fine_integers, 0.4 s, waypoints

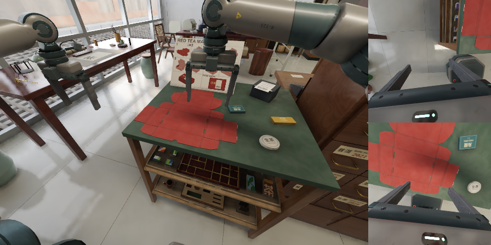R 590 33 160, 0 0 -100, 0 -100 0, 128. L 512 531 119, 0 0 -100, 0 -100 0, 128. Base. Head 13 41. Camera 137 21 433, 74 16 -65, 22 -98 0
59000,3345,16026,31394,-6,-33,12800,51230,53057,11929,31397,23,-16,12800,0,0,0,2199,7069

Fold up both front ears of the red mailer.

55743,1522,13489,31647,-754,47,10696,52494,44380,11575,31235,-529,10,11305,18,5,3,2216,7082
